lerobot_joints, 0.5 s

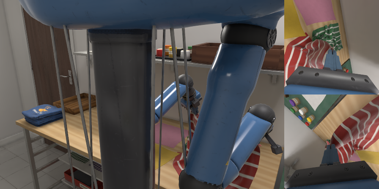R joints 16 -31 143 16 -73 -75, 378 -242 276, 67 8 -74, -65 54 -54, 2. L joints -22 8 112 -10 -85 -101, 563 65 278, 58 -5 -81, 69 -50 52, 2. Torso joints 843. Base. Camera -517 -304 724, 80 51 -30, 53 -85 -2
{"right_j1.pos": 16.4, "right_j2.pos": -30.8, "right_j3.pos": 142.9, "right_j4.pos": 15.9, "right_j5.pos": -72.6, "right_j6.pos": -74.9, "right_grip.pos": 3, "left_j1.pos": -21.7, "left_j2.pos": 7.9, "left_j3.pos": 112.0, "left_j4.pos": -9.9, "left_j5.pos": -85.4, "left_j6.pos": -101.2, "left_grip.pos": 2, "t1.pos": 843.1, "forward.pos": 0.0, "left.pos": 0.0, "turn_left.pos": 0.0}

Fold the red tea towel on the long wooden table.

{"right_j1.pos": 15.9, "right_j2.pos": -20.9, "right_j3.pos": 142.7, "right_j4.pos": 13.1, "right_j5.pos": -77.8, "right_j6.pos": -87.4, "right_grip.pos": 1, "left_j1.pos": -19.9, "left_j2.pos": 0.9, "left_j3.pos": 124.5, "left_j4.pos": -11.6, "left_j5.pos": -84.0, "left_j6.pos": -89.4, "left_grip.pos": 4, "t1.pos": 843.1, "forward.pos": -0.1, "left.pos": 0.1, "turn_left.pos": 0.0}
